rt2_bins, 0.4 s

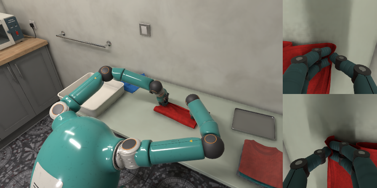R 622 -331 30, 53 1 -85, -85 -1 -53, 0, tips 0 -6 146, 12 7 147, -12 6 147. L 633 -106 29, 52 0 -85, 85 0 52, 0, tips 0 7 146, 12 -6 147, -12 -5 146. Base. Camera -268 -597 899, 63 48 -61, 57 -82 -6

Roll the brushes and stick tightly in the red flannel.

0 130 128 126 128 127 127 255 128 128 128 128 128 128 128 128 128 130 128 126 128 127 128 254 128 128 128 128 128 128 128 128 128 128 128 128
